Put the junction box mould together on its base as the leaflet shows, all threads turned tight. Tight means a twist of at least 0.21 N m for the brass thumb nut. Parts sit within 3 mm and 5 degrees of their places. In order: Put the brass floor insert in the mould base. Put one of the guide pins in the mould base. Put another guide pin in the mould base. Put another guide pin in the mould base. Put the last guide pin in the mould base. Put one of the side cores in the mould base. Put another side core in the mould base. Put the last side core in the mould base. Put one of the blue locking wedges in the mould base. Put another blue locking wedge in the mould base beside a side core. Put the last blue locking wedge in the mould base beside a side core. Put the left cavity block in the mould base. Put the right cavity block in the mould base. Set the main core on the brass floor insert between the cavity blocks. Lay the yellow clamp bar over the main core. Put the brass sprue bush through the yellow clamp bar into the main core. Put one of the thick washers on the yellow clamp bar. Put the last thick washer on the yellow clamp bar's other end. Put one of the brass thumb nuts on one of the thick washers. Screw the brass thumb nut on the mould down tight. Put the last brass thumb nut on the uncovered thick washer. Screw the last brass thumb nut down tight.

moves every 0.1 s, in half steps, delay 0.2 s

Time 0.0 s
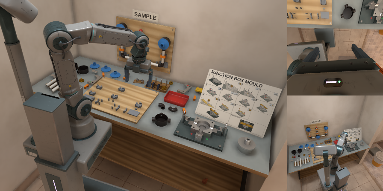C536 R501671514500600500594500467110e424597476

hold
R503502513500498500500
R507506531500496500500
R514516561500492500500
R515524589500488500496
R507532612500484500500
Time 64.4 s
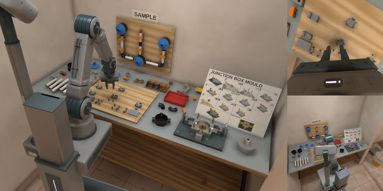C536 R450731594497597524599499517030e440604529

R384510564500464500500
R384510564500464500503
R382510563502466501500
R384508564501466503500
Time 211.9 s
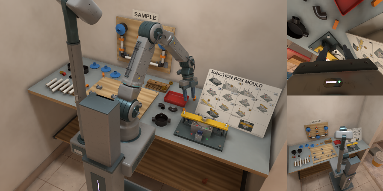C536 R578723560513596476588500548051e515611534

R441510614515550506500
R443510615514550503500e481530549
R443508615515552501500e477528549
R442508616515550501500
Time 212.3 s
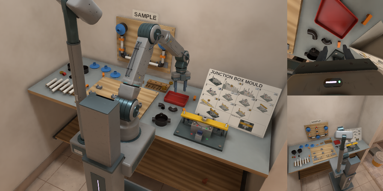C536 R566725583503599483599500514051e513617543

R445508616516550499500
R446510614516550499500
R449516607515548497500
R457534592513540497500
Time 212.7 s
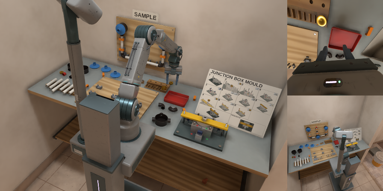C536 R555726606498600493598500479051e508623553

R467546568508530497500
R482546538505518498500
R494534515
R499518502
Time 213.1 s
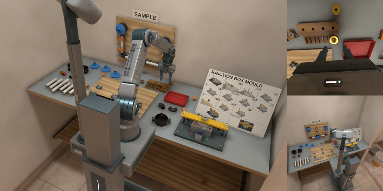C536 R549733621499600499591500459051e505629559

hold
hold
hold
R501500498
hold
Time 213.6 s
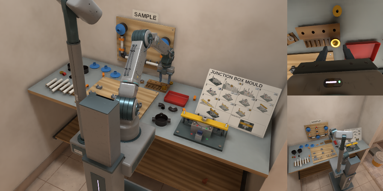C536 R549736622500600500591500458051e505632561

hold
R500512500
R500528500
R503548499
R503556499
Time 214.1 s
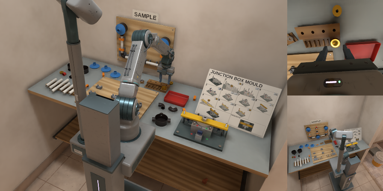C536 R548739621500600500591500458051e506633562

R501550498
R500536500
R500518500
hold
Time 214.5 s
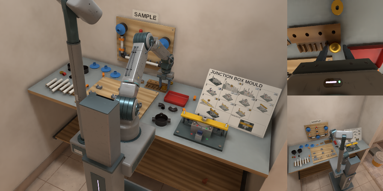C536 R549748621500600500591500458051e507637565

hold
R501500498500500500479
hold
R500500500
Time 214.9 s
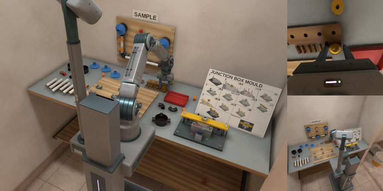C536 R549749621500600500591500458039e508638565

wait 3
R500482500
R500460500
R502430496
R506414489500502500500e483458471
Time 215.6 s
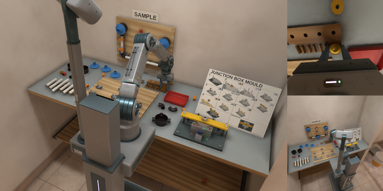C536 R549748621500600500591500458039e507636564

R519414467500508500500
R532428438500514500500
R548452408500520500500
R556472392500524500500
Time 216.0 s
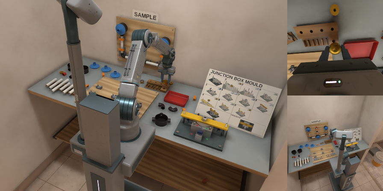C536 R550734619500600500590500456039e505629559

R559484386498526499500
R559484386497526501500
R560484385499526502500
R560484385500526500500
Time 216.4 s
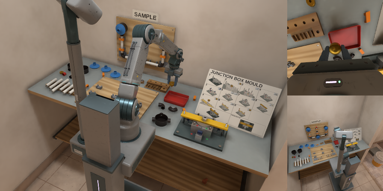C536 R560727599500600500582500442039e507619548

R560486385500526500500
R557486385498526499500
R560486385498526499500
R559484386500526500500
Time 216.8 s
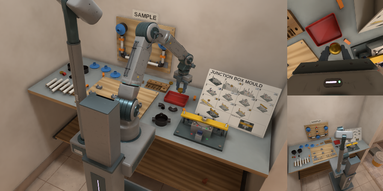C536 R571724575499600500570501429039e512613538

R560484385500526500500e524490467
R557486385500526500500
R557486385498526499500
R556486387500526500500
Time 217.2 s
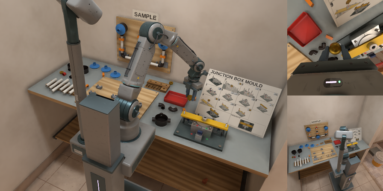C536 R584721549499600500554501416039e518610529

R555492393500524500500
R549502406500520500500
R534514434498514499500
R519522463498508499500
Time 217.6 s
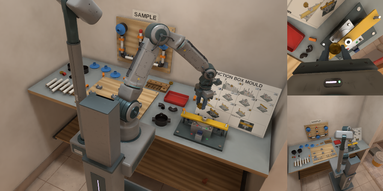C536 R595719527499600501539501408039e525610523

R506518488
hold
hold
R500498500
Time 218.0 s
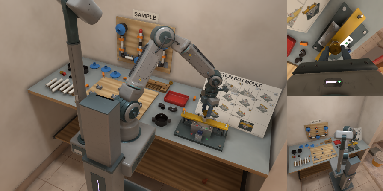C536 R599723520500600500534500406039e528612523

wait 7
R500500500
R500502500
R500506500
R498508499
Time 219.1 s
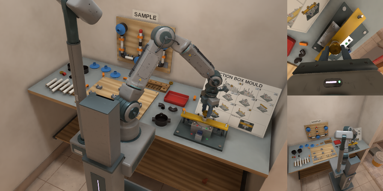C536 R599723520500600500534500406039e529612523

R498510499
R500510500
R500512500
R500512500
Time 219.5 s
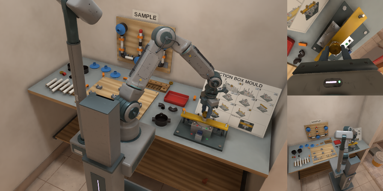C536 R598725520500600500534500406039e529613523

R500510500
R500510500
R500512500
R498510499
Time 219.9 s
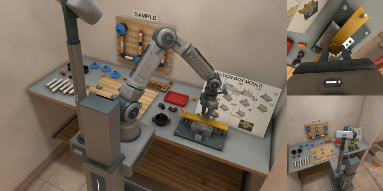C536 R599727520500600500534500406039e531613524

hold
hold
R500502500500500500510
R500502500500500500508
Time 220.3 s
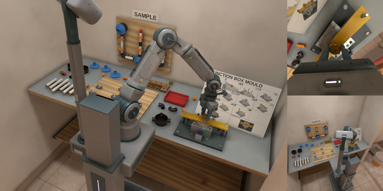C536 R598728520500600500534500406039e531614524

hold
hold
R500492500
R500474500
R494452508500496500500
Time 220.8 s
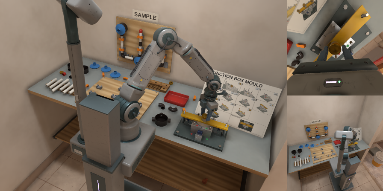C536 R598729520500600500534500406047e531614524

R484436523500486500500
R464442547500470500500
R445474575498452499500
R429504594496440498497
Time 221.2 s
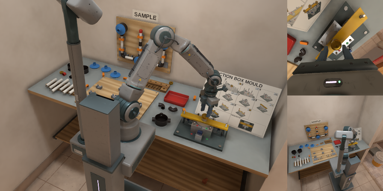C536 R597721522500600500538500407047e526610522

R424520603496434498500e457492518
R423520602499434497500e461494518
R422520604501434498500e466498518
R422520604501434498500
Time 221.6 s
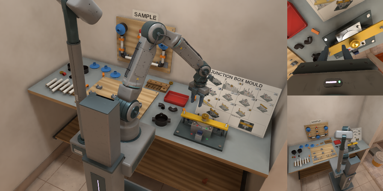C536 R583719541502600498573498432044e515606524

R422522604501434498500
R423522602501434498497
R423520602501434498500
R423520605501432498500
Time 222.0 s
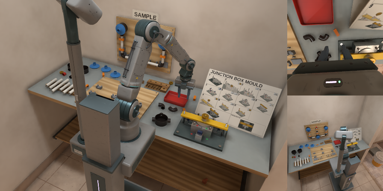C536 R570723560504600500594496466044e510606527

R422520604501434498500
R422520604502434496500
R422520604504434497500
R422522604503434499497
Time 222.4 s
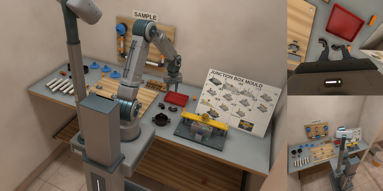C536 R552727583505600502598494518041e506610535

R423522605503434499500
R423520605503434499500
R422520604503434499500e488534550
R420520603504434500500e489540553
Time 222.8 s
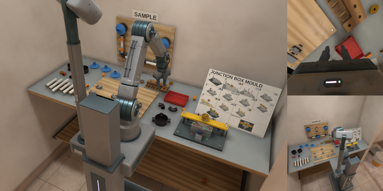C536 R537731604505600506580492560038e505615544

R420522603504434500500
R421522601504434500496
R421520601504434500500
R424520600504438502500
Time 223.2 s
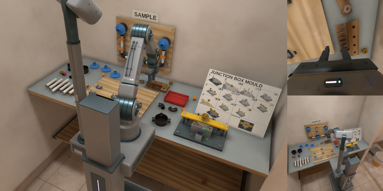C536 R521735625502600510544491589038e503624555

R431518590504444502500
R442516573504452502500
R455510556504462502500
R470506536502476501500
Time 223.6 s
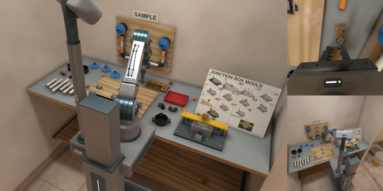C536 R507739645497599511504489599034e503636565

R486504518502488501500
hold
hold
hold
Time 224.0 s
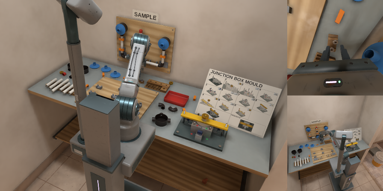C536 R502741651495599512488488599034e503640568

hold
hold
R502504501
R501508503
R499512502500502500500
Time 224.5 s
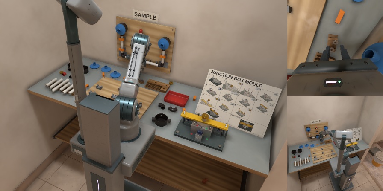C536 R502741651494599512489487599034e503640568

R499512502
R499512502
R499512502
R499512502
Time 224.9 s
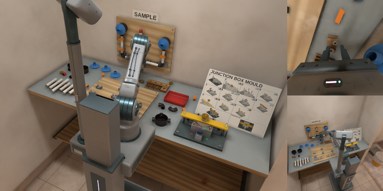C536 R502743652495599512490488599034e503642569

R499512502500502500500
R499512502
R499512502
R499512502
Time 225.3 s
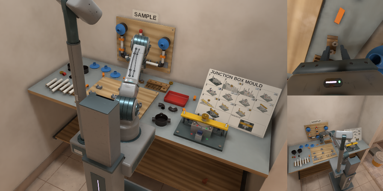C536 R502746652495599512491488599034e503643570

R499512502
R499512502
R499510502500502500500
R499510502
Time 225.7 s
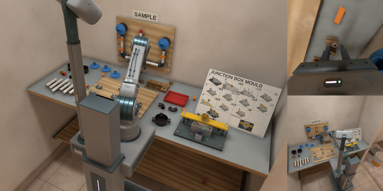C536 R502748653495599512491488599034e503645571

R497512501
R498514499
R500514500
R500512500
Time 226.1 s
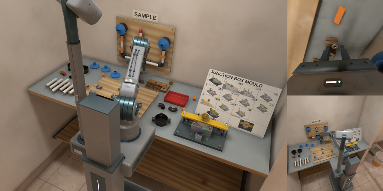C536 R501751653495599512491488599034e503646572

R500512500
R500510500
R500500500
hold
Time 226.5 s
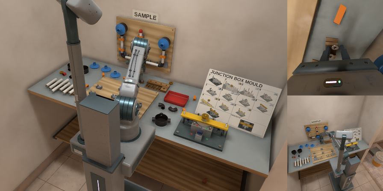C536 R501752653495599512491488599034e503648572

hold
hold
hold
hold
R500500500500500500480
